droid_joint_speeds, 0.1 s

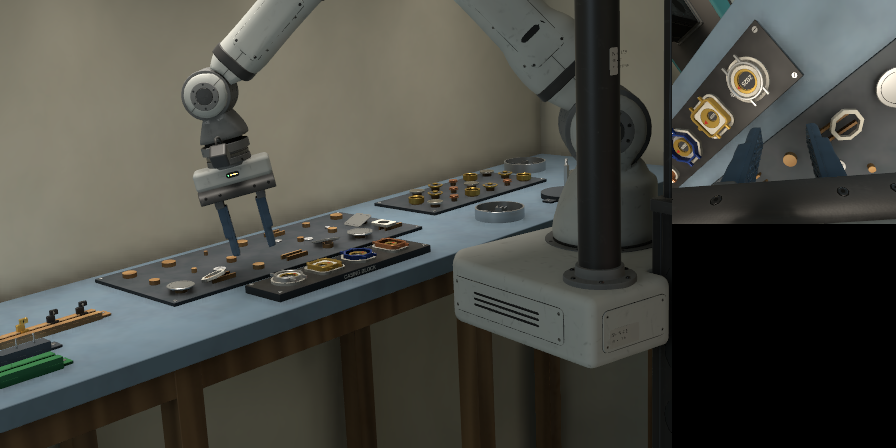R joints -52 34 101 1 56 78, 369 396 54, -13 -14 -98, 45 87 -19, 42. Torso joints 486. Camera -1034 1130 454, 82 -52 -23, -54 -84 -6

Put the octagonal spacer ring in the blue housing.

[-0.05, 0.51, -0.86, -0.03, 0.67, -1.38, 0.62, 0.000]
